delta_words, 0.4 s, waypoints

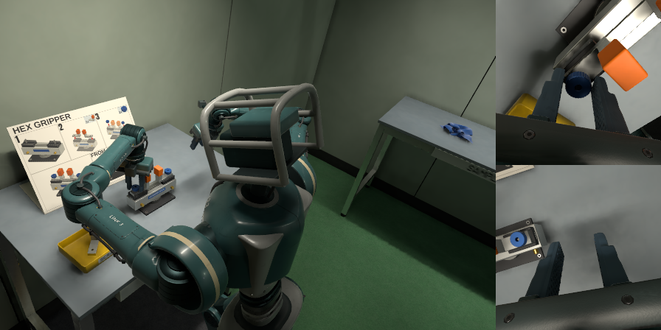R -73 719 1095, -31 91 29, 68 0 73, 35. L -259 810 922, 1 100 0, 100 -1 -10, 31. Base. Camera 916, 9 58 81, 99 -16 0

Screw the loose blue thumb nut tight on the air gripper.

R right 0 L right 0 ccw 52 tipright 1 B500500500
